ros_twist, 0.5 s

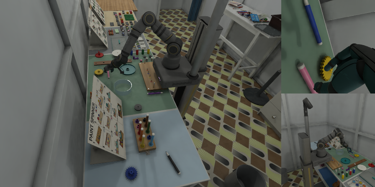R 549 -65 61, 0 -50 -87, 100 1 0, 16, tips 13 19 104, 13 60 106, 5 36 62. Base. Camera 524 905 858, -17 -65 -74, -98 20 5

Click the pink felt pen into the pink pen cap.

twist: {linear: {x: 0.012, y: -0.002, z: -0.074}, angular: {x: 0.00, y: 0.00, z: -0.02}}
gripper: {position: 0.012}
thumb: {thumb_x: -0.001, thumb_y: 0.008, thumb_z: -0.001}
index: {index_x: 0.000, index_y: -0.007, index_z: -0.001}
middle: {middle_x: 0.000, middle_y: 0.000, middle_z: 0.000}
cmd_vel: {linear: {x: 0.000, y: 0.000}, angular: {z: 0.000}}
